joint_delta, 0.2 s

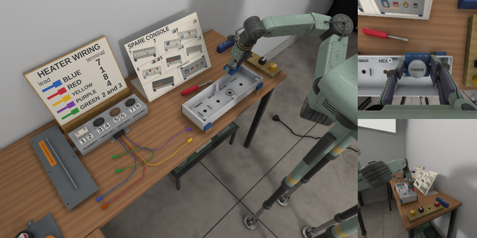R joints 56 108 -71 124 -77 87 61, 645 80 148, 26 5 -97, 18 -98 0, 55. Torso joints 618. Base. Camera -10 743 960, 51 -28 -81, -51 -86 -2

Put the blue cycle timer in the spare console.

R423499508514497521589489 B500500500
